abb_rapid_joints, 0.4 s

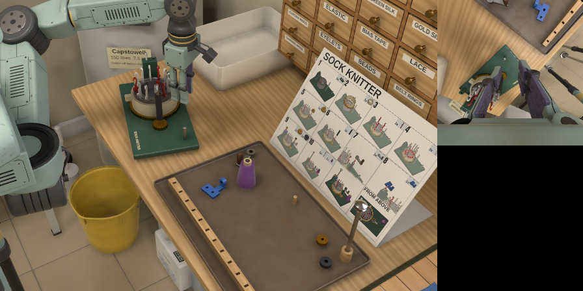R joints -81 113 73 105 63 99 25, 633 169 206, 0 0 -100, -81 -58 0, 32. Torso joints 608. Base. Camera 195 -811 1016, 35 64 -68, 88 -47 2
MoveAbsJ [-80.8,113.1,72.7,104.9,62.9,99.4,24.6], vmax, fine, tool0;
g_MoveTo 32.5;
Set_torso [608.0];
Set_base [0.0,0.0,0.0];

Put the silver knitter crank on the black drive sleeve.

MoveAbsJ [-72.2,113.5,76.3,103.7,64.0,96.7,-24.5], vmax, fine, tool0;
Set_torso [606.5];
